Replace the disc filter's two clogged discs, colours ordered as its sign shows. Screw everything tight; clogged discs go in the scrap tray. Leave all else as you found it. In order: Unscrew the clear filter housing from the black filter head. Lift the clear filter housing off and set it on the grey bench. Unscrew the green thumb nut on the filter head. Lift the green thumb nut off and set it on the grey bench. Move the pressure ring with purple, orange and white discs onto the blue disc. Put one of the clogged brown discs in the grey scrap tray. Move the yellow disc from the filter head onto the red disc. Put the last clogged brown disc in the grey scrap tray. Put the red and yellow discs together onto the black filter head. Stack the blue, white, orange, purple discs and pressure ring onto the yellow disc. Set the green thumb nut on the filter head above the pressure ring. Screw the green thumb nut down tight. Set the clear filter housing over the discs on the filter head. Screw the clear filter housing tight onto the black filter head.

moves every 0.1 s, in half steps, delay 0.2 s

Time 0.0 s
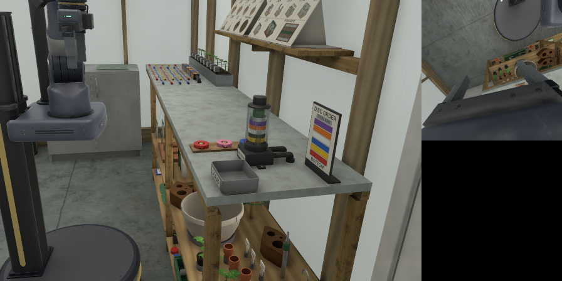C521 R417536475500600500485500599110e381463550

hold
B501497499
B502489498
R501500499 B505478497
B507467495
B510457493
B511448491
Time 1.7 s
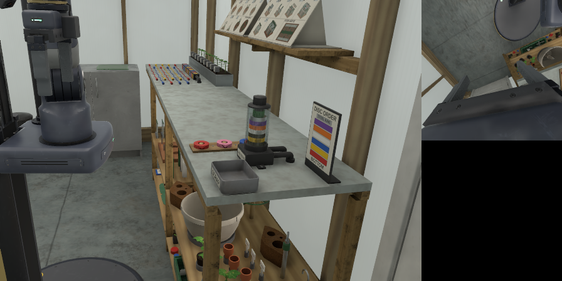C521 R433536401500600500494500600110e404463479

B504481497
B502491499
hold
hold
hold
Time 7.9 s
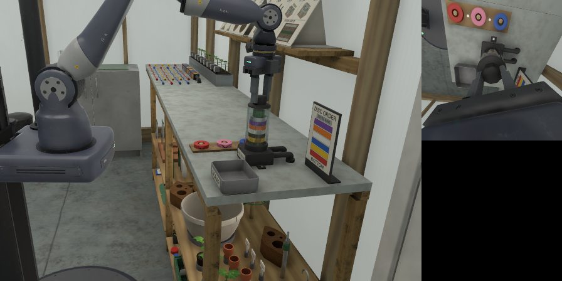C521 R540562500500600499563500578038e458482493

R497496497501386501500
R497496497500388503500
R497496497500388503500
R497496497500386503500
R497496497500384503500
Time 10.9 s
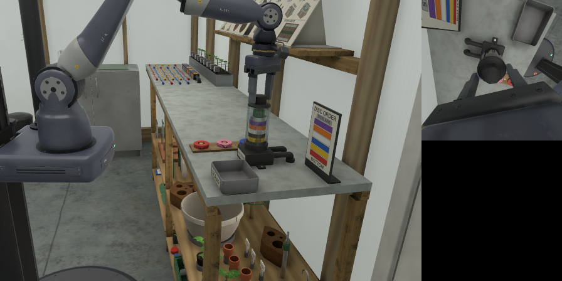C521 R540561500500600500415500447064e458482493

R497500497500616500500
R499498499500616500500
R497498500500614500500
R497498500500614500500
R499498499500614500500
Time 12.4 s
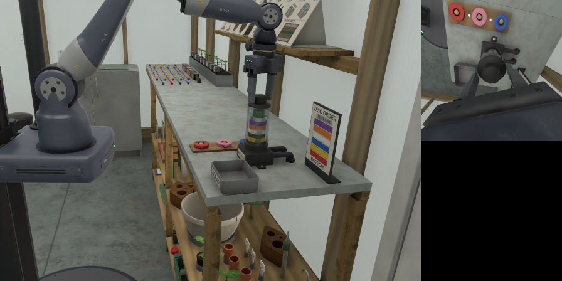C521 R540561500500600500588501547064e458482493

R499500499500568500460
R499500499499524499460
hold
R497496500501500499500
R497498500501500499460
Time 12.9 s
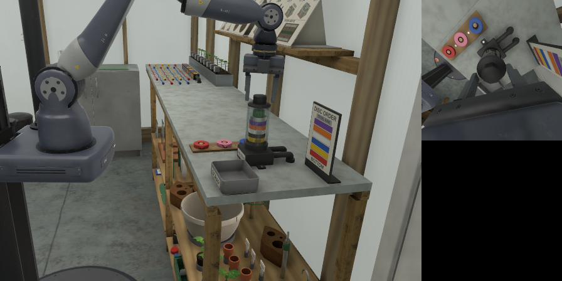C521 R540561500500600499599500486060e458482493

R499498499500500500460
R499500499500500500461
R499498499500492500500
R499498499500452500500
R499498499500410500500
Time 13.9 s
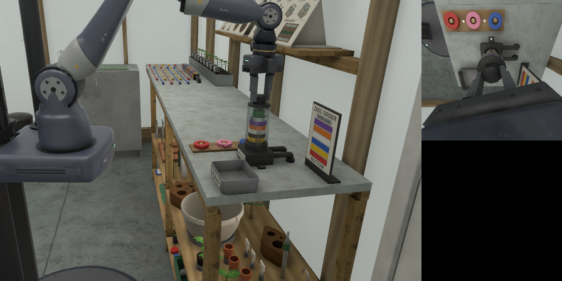C521 R540561500500600500574500568038e458482493

R497498497499384501500
R497498497499386501500
R497498497499384501500
R497498497499384501500
R497498497499384501500
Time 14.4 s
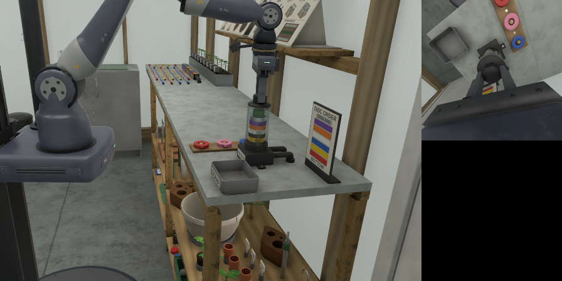C521 R540561500500600500477500597038e458482493

R497498497499384501500
R497498497499386501500
R497498497500384500500
R499498496500384500500
R499498496500384500500
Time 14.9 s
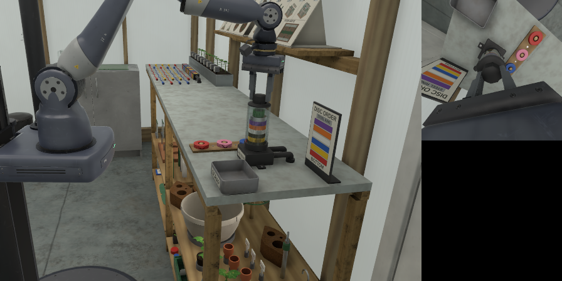C521 R540561501500600500404500526038e458482493

R499498496500384500500
R499498496500386500500
R499498496500386500500
R499498496500386500500
R500498497500392500500
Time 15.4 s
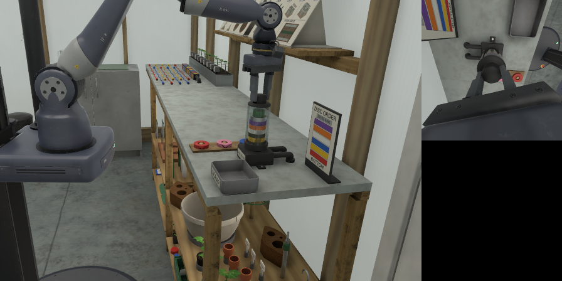C521 R540561501500600500431500428038e458482493

R500498497500430500500
hold
hold
hold
R500500497500500500510
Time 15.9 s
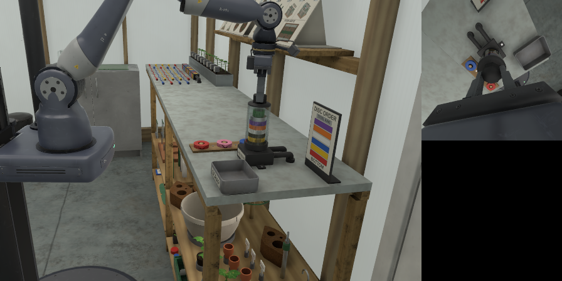C521 R540560500500600500486500401038e458482493

hold
hold
hold
R497498500500526500516
R497498500500572500500
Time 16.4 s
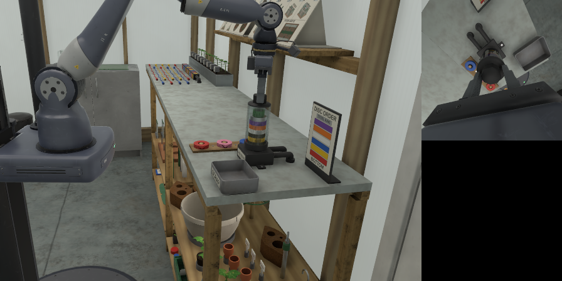C521 R540561500500600500487500401048e458482493

R497498500500604500500
R499498499500612500500
R499498499499614499500
R499498499499616499500
R497498500500616500500
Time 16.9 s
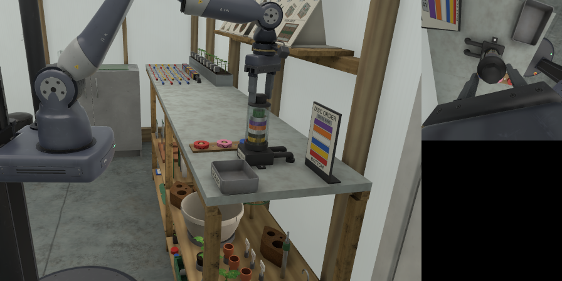C521 R540561500500600500415500447064e458482493

R496498498500616500500
R497498497500616500500
R499498499500616500500
R499498499500616500500
R497498500500614500500
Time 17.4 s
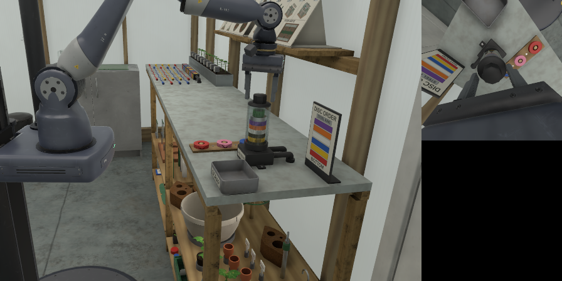C521 R540561500500600500413500550064e458482493

R497498500500614500500
R499498499500614500500
R499498499499616499500
R499498499499614499500
R497498500500616500500
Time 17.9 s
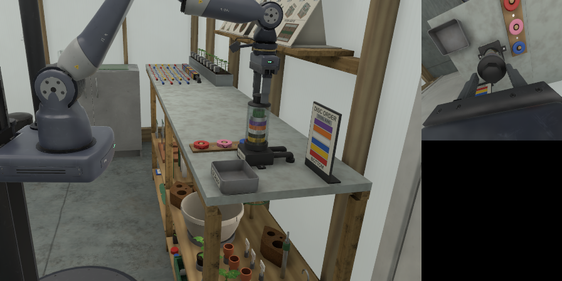C521 R540561500500600499501501600064e458482493

R499500499500616500500
R497500497500616500500
R496498498500616497500
R497498500500616497500
R497498500500614500500
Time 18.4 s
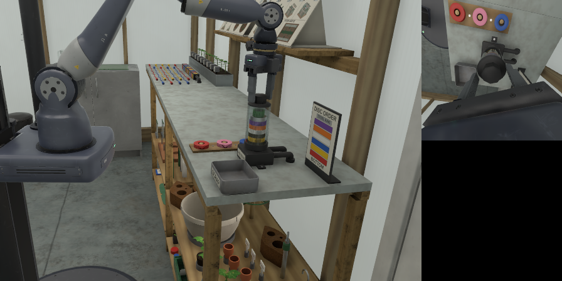C521 R540561500500600500589500546064e458482493

R499500499500588500460
R499498499500544500460
R499498499500512500460
R499498499500500500460
R499498499500500500460
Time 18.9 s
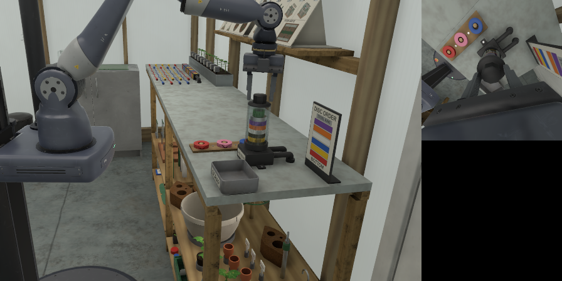C521 R540561500500600500599500486045e458482493

R499498499500500500461
hold
hold
R499498499501474499500
R499498499501428499500
R499498499501396499500
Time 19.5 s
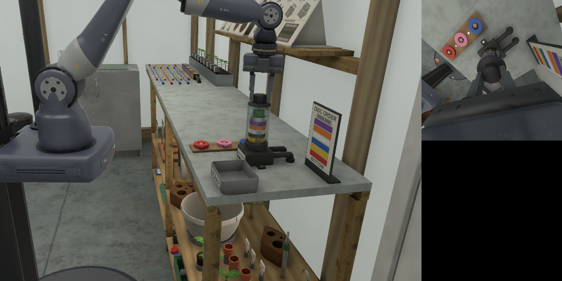C521 R540561500500600500600500493038e458482493

R499498499501386499500
R499498499500386500500
R499498499501384501500
R497498500501386501500
R496498498501384501500
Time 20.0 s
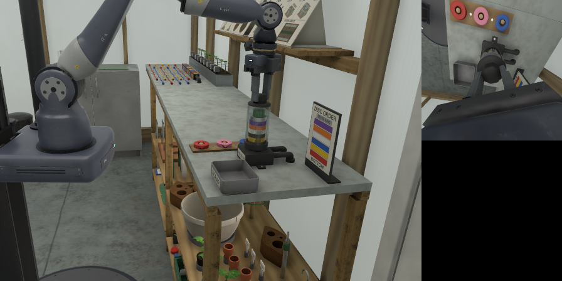C521 R540561500500600499558501581038e458482493

R497498497501386501500
R497498497501386501500
R497498497501386501500
R497498497500384503500
R497498497500384503500
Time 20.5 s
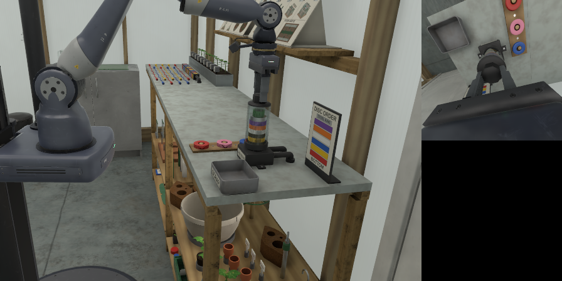C521 R540560500501600500457501590038e458482493

R497498497500384503500
R497498497500384503500
R497498497499384501500
R499498496499384501500
R499498496499386501500
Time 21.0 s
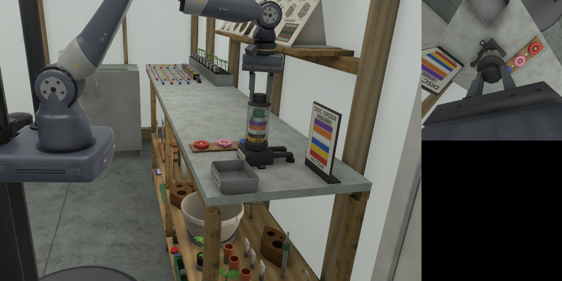C521 R540560501501600500400501505038e457482493

R499498496499386501500
R499498496499384501500
R499498496499382501500
R499498496499384501500
R499498496497410500500
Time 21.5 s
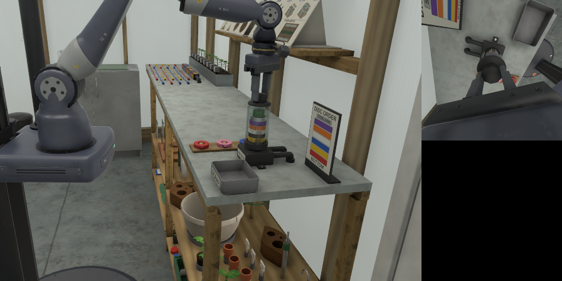C521 R540560501500600501448501415038e458482493

R500498497497456500500
hold
hold
R500498497497502500510
hold
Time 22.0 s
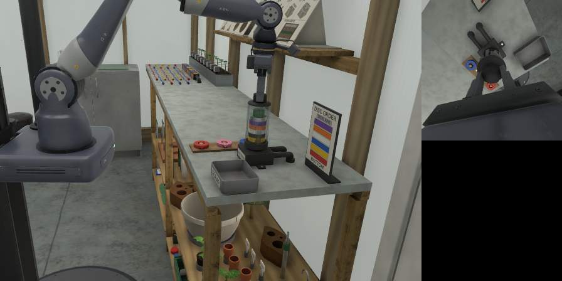C521 R540560500500600501487501401038e458482493

hold
hold
R497498500500508500516
R497498500500548500500
R497498497500590500500
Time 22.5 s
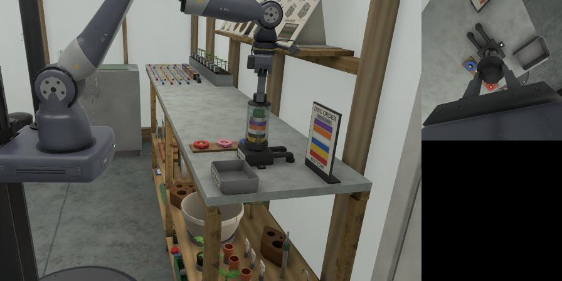C521 R540560500500600500484500401057e458482493

R499498499500610500500
R499498499500614500500
R497498500499616499500
R496498498499614499500
R497498500500616500500
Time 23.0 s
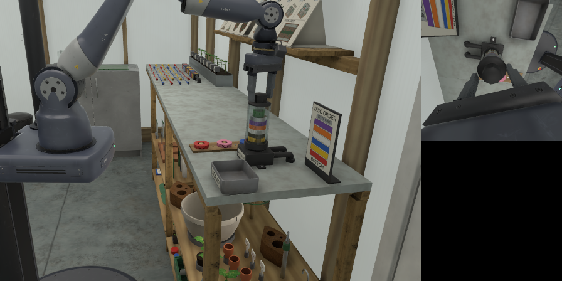C521 R540560500500600500410500456064e458482493

R499500499500616500500
R499500499500616500500
R499498499500616500500
R499498499500616500500
R499498499500616500500
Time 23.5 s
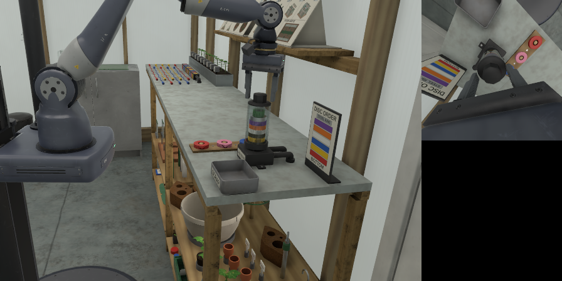C521 R540560500500600500418500558064e458482493

R496498498499614499500
R496498498499614499500
R497498500500614500500
R499498499500614500500
R499498499500614500500
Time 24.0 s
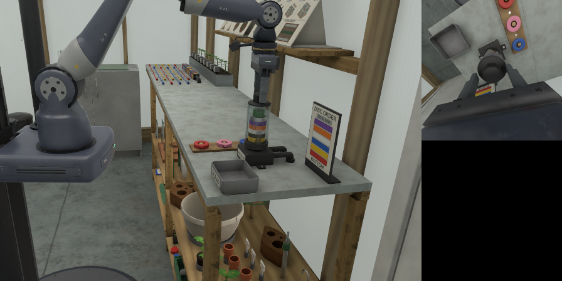C521 R540560500500600500512501599064e458482493

R499498499500616500500
R499498499500616500500
R499498499499616499500
R497498500499614499500
R497498500500608497460
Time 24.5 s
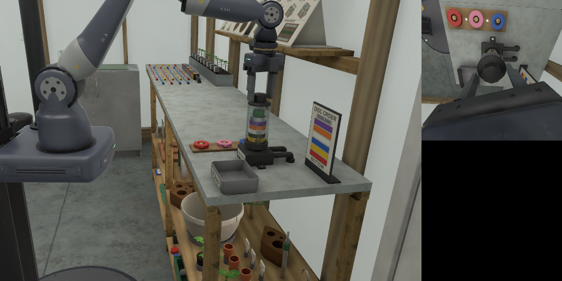C521 R540560500499600500593501537064e458482493

R497498500501568499460
R497498497500524500460
R499500499500504500460
R499500499500500500460
R499500499500498500490
